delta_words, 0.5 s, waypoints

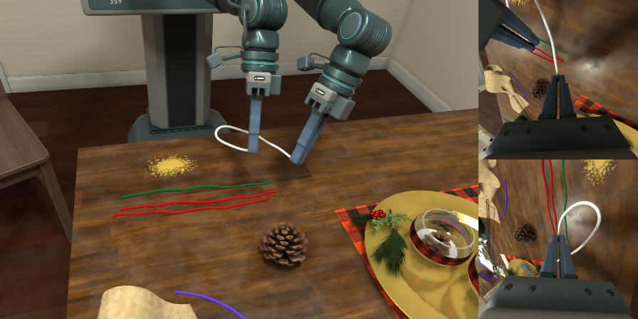R 62 449 547, 1 90 -43, 2 43 90, 4. L 147 450 523, -32 90 -29, 68 43 59, 3. Camera 542, 5 66 75, 100 -8 0

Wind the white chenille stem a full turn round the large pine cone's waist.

R right 1 up 2 away 16 tipnear 1 ccw 14 close 4 L right 6 up 2 near 15 tipnear 1 cw 4 tipleft 1 close 3
